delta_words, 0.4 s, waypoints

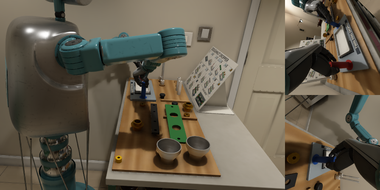R 34 434 1106, 31 88 37, -77 0 63, 20, tips 15 28 124, 21 64 126, 4 64 126. L 21 433 1356, 39 89 24, -52 0 86, 20, tips 16 -28 125, 21 -63 126, 3 -61 126. Base. Camera 532, 3 41 91, 100 -7 0

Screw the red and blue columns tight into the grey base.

R right 2 down 1 ccw 10 open 9t500494500i500507500m500507500 L right 2 down 1 near 1 ccw 30 open 9t500506500i500493500m500492500
